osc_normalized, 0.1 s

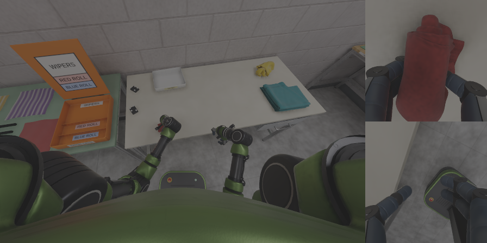R 382 -231 882, 14 2 -99, -75 -65 -12, 43, tips 0 -30 145, 12 29 147, -12 29 147. L 492 125 822, 16 12 -98, 77 60 20, 11, tips 0 14 143, 12 -14 145, -12 -13 145. Base. Head 0 62. Camera 96 0 1645, 47 0 -88, 0 -100 0

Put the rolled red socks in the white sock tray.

[0.000, 0.000, 0.000, 0.000, 0.000, 0.000, 0.33, 0.000, 0.000, 0.000, 0.000, 0.000, 0.000, 0.000, 0.000, 0.000, 0.000, -0.001, 0.055, 0.000, 0.000, 0.000, 1.00, 0.000, 0.006, 0.003, 0.000, 0.000, 0.000, 0.000, 0.000, 0.000, 0.000, 0.000, 0.000, 0.000, 0.000]
